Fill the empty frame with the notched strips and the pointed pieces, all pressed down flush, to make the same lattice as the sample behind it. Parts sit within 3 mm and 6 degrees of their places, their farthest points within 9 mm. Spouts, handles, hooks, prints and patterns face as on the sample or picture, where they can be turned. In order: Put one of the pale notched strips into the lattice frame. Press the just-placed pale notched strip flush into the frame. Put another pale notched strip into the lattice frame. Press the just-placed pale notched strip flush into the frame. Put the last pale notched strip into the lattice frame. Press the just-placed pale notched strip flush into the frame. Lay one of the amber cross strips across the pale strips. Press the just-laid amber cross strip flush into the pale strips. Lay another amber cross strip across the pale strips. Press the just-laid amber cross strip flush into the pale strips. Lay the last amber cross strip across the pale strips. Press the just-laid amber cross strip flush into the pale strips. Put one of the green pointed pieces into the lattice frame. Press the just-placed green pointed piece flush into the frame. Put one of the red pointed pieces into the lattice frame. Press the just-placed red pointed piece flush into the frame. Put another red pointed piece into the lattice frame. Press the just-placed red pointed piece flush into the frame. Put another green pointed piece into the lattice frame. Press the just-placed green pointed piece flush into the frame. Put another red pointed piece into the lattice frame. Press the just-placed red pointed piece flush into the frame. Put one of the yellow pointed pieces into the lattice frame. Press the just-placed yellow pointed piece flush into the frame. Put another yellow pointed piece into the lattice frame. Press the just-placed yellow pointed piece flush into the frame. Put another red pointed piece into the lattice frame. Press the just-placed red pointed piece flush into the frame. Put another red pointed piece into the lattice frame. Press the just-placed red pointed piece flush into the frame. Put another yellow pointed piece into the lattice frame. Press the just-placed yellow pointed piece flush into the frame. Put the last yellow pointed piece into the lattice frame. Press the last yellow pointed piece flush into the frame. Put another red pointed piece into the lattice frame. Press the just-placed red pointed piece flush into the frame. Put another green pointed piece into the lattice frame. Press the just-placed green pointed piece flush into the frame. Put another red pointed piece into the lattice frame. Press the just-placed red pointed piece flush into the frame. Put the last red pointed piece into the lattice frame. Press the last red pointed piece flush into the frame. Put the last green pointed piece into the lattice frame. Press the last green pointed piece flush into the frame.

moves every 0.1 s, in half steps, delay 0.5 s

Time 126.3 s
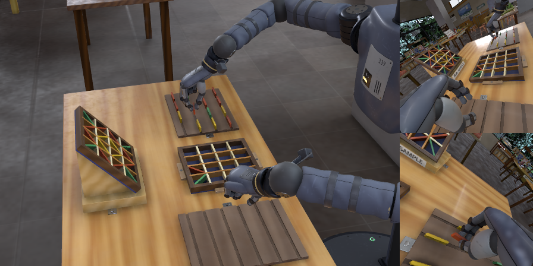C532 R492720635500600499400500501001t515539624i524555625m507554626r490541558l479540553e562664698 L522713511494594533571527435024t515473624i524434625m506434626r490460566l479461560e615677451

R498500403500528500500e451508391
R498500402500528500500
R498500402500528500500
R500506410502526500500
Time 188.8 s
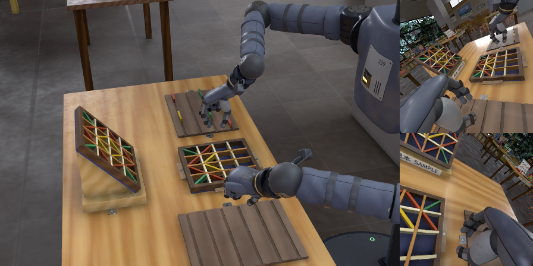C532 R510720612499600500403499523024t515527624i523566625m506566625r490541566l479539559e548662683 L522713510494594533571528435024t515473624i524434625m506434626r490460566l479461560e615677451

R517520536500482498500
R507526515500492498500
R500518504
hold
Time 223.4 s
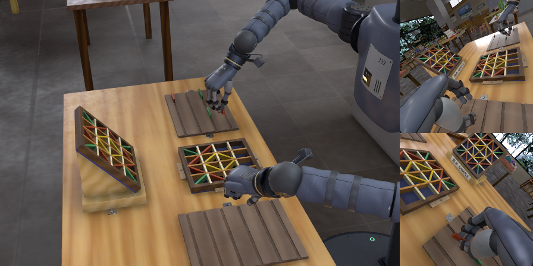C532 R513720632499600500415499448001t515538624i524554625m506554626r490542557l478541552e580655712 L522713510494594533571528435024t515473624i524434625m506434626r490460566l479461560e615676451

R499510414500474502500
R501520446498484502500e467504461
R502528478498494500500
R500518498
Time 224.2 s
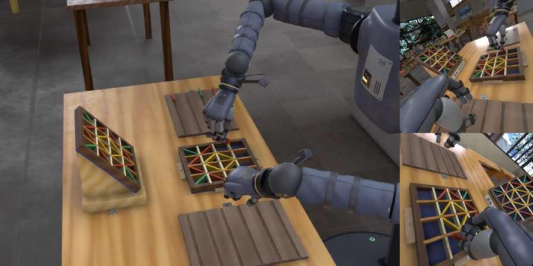C532 R513723593498600498442497418001t515538624i524554625m506554626r489542556l478542551e552654688 L522713510494594533571527435024t515473624i524434625m506434626r490460566l479461560e615676451

R498504502492494495500
R498508502
R500510500498500498500
R500508500
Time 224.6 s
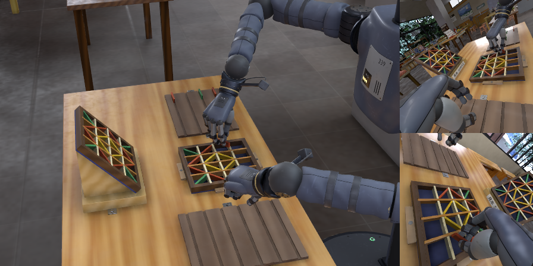C532 R513725593498600498442497418001t515538624i524554625m506554626r489542556l478542551e551655687 L522713510494594533571527435024t515473624i524434625m506434626r490460566l479461560e615676451

R498506502
R500506502502500504500
R502506500503500506500
R502506498505500506500
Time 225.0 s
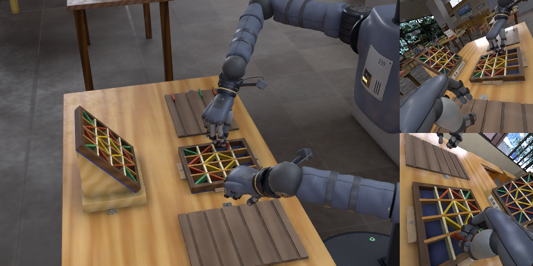C532 R513726593501600494445496417001t515538624i524554625m506554626r489542556l478542551e552655688 L522713511494594533571527435024t515473624i524434625m506434626r490460566l479461560e615676451

R502506498505500506500
R502504500504500504500
R500502500
hold
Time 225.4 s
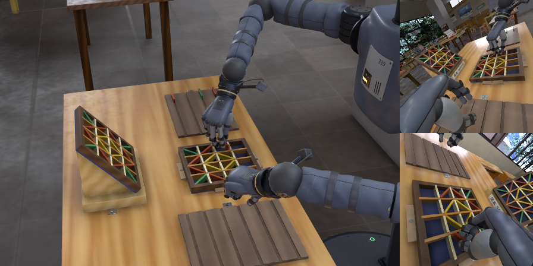C532 R512728593499600495445495417001t515538624i524554625m506554626r489542556l478542551e552656688 L522713510494594533571527435024t515473624i524434625m506434626r490460566l479461560e615676451

hold
R500500500t500509497i498496498m500495497
Rt500499500i500499500m500499500
R500498500t500498500i500501500m500501500
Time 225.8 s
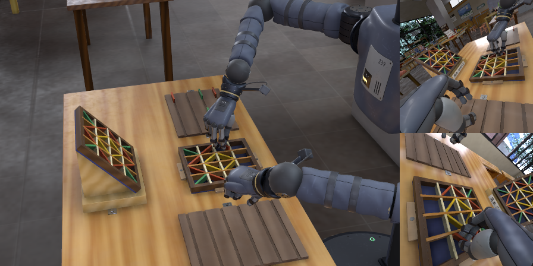C532 R513728593496600498445496417001t515538624i524554625m506554626r489542556l478542551e551657687 L522713510494594533571527435024t515473624i524434625m506434626r490460566l479461560e615676451

R500496500t500497500i501503500m500503500
R500494500t500497500i500504500m500504500
R500488500t500496500i500505500m500506500r500499502l500499501
R498482502502506496500t500498500m500504500r501497503l501498504
R496480502503512492500i499502500m500502499r500498506l500499503
R496488500503508494500r500499504l501498505
R500496500r500500503l500500503
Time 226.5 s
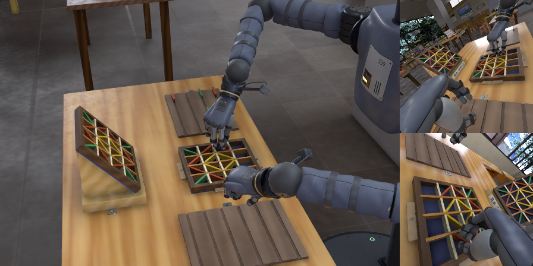C532 R513728593496600498445496417006t515535625i525556625m506556626r489542556l478542551e551657687 L522713510494594533571527435024t515473624i524434625m506434626r490460566l479461560e615676451

Rr500500502l500500503
Rr500500502l500500502
Rt500505500i500496500m500496500r500500504l501499503
R498500502500502498500t500506500i500495500
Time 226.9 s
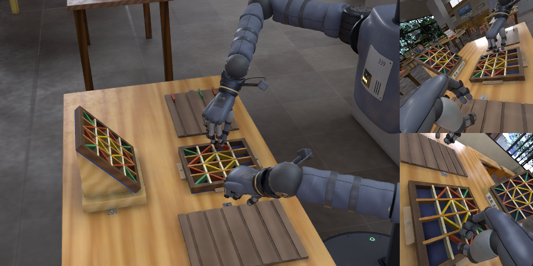C532 R512724593499600500440499420013t515533625i524561625m506561625r490540561l478540555e551655687 L522713510494594533571527435024t515473624i524434625m506434626r490460566l479461560e615676451

R498502502i500495500m500495500
R500504500t500505500i500494500m500495500
R500506500t500505500i500495500m500495500
R500510500i500495500m500495500
R500516500t500508498i499496499m500497499r500500499l500500499
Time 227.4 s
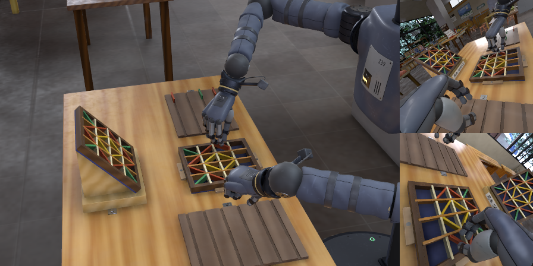C532 R512724593499600500440500420009t515535625i524559626m506559625r490540565l478539559e551654687 L522713510494594533571527435024t515473624i524434625m506434626r490460566l479461560e615676451

R502520500t501510496i499495498m500496498r500500498l500500498e496504496
R502520500t501508497i499497498m500498498r500500497l500500497
R502520500t501508497i499496498m500496498
R502518500r500501498
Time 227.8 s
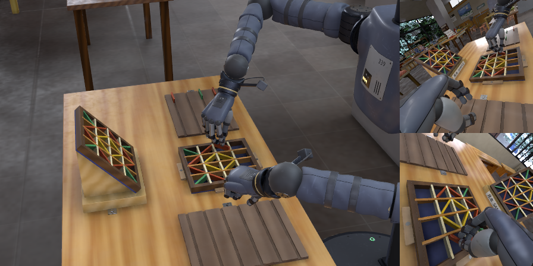C532 R512725593500600500439500420000t515541625i524553626m506553625r490540566l479539560e551655686 L522713510494594533571527435024t515473624i524434625m506434626r490460566l479461560e615676451

hold
R502516502
hold
hold
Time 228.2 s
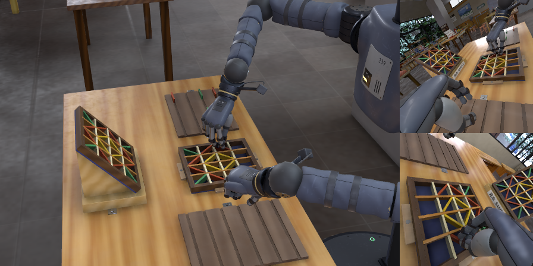C532 R512728593500600500439500420000t515543624i524551625m506552625r490540564l479539558e550656686 L522713510494594533571528435024t515473624i524434625m506434626r490460566l479461560e615676451

R500508502t501505498i499498499m500499499
R500498502t500497499i500505500m500505500r500500502l500500501
R500486500500502500500t500488501i501510501m500512501l500500502
R500472504498506502500t500485501i500511501m500512501r500500502
R498462526500516500500i500511500m500510501r500500502l501500502
R494464550500524500500
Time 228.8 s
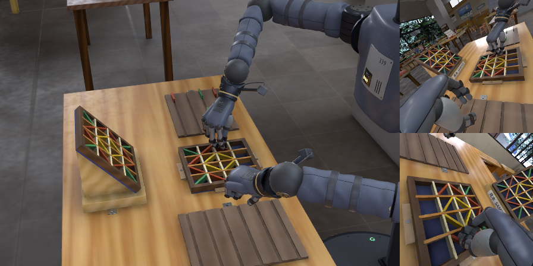C532 R512729593499600500440499420000t515543624i524551625m507552625r490541562l478539557e550656686 L522713511494594533571528435024t515473624i524434625m506434626r490460566l479461560e615676451

R490476571500530500500e540486548
R489490585500534498500
R488498589500534498500
R488500589500532500500
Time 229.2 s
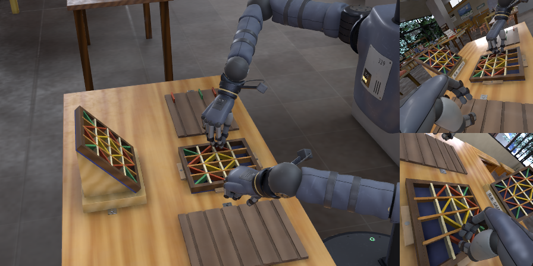C532 R512724594500600499437499423016t515531625i524561626m507563625r490541564l478539559e552654688 L522713510494594533571527435024t515473624i524434625m506434626r490460566l479461560e615676451

R488500589502534500500
R488500589502534500500
R488498589500532500500
R488500589500534498500
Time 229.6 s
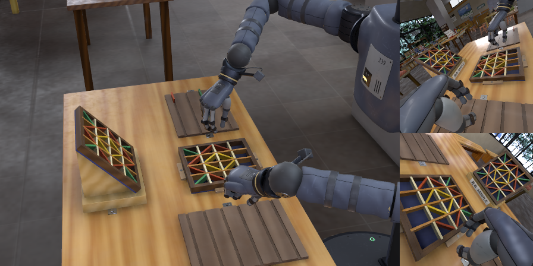C532 R510720608500600499422500437023t515528625i524566625m507566626r490541566l479539560e559653696 L522713510494594533571528435024t515473624i524434625m506434626r490460566l479461560e615676451

R491504584500532498500
R492510572502528500500
R494520544502518500500
R496526518500508500500
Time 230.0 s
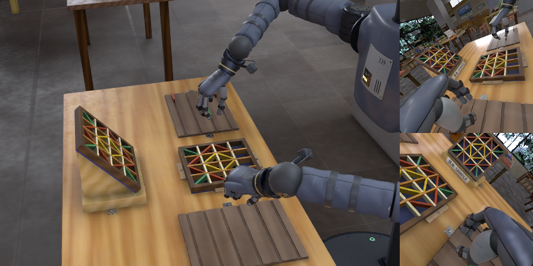C532 R507720628500600500409500459024t515528625i524566625m507566626r490541566l479539560e571655706 L522713510494594533571528435024t515473624i524434625m506434626r490460566l479461560e615676451

R498518504
hold
hold
hold
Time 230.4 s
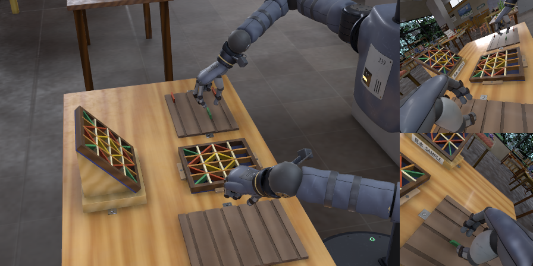C532 R505721646500600500402500482024t515528625i524566625m507567626r490541566l479539560e580656712 L522713511494594533571528435024t515473624i524434625m506434626r490460566l479461560e615676451

R500514498502500500500t500506500i500496500m500494500
R498528498
R498530498t500506500i500495500m500494500e488500495
R500524500t500505499i500495500m500494499e492498497
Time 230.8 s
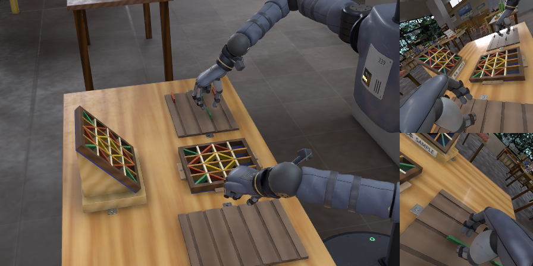C532 R504725649500600499401500486024t515528625i524566625m507567626r490541566l479539560e581657712 L522713510494594533571527435024t515473624i524434625m506434626r490460566l479461560e615676451

R500512500t500505500i500495500m500494500
Rt500505500i500495500m500494500
R500502500i500495500m500495500
Rt500501499i500495500m500499499
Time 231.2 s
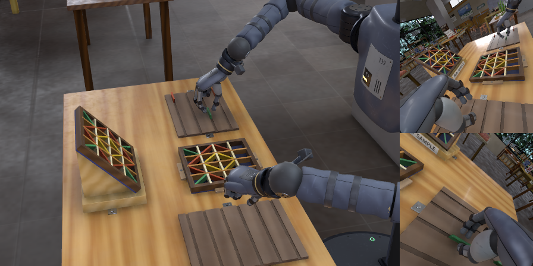C532 R504729648501600500401501486015t515533625i524563625m507561626r490541566l479539560e579657711 L522713510494594533571527435024t515473624i524434625m506434626r490460566l479461560e615676451

Ri500495500
Rt500505499i500499500m499497499
Rt501512497i499497498m499493498r500500499l500500499
Rt502518494i498495497m499491496r500500497l500500497
